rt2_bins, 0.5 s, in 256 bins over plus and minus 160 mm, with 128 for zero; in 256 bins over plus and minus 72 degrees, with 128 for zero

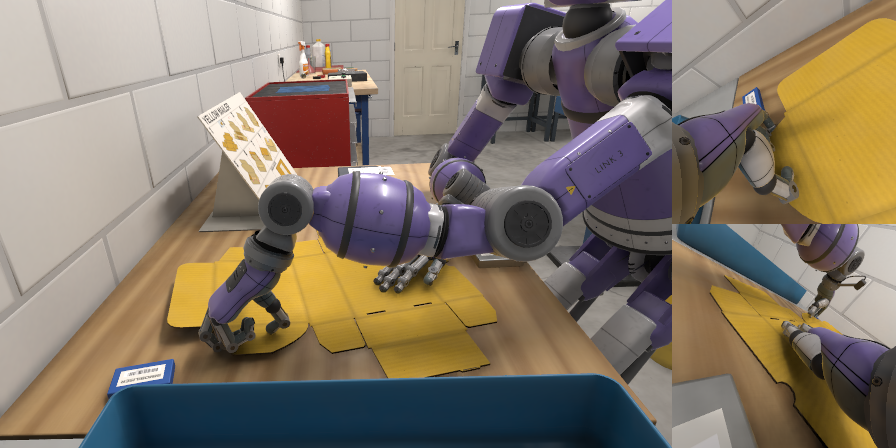R 375 28 759, 24 17 -96, 81 50 29, 30, tips 55 104 74, 27 143 96, 4 154 101, -18 145 97. L 686 160 805, -18 -2 -98, -98 -12 18, 30, tips 16 -16 107, 16 -79 108, 6 -44 75, -10 -40 66. Base. Camera 650 695 1210, -16 -90 -39, -98 19 -4

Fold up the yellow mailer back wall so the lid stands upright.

0 128 128 128 128 128 128 215 128 128 128 128 129 128 128 128 128 128 128 128 117 129 169 128 131 124 180 128 128 128 128 129 128 128 128 128 128 128 128 128 128 128
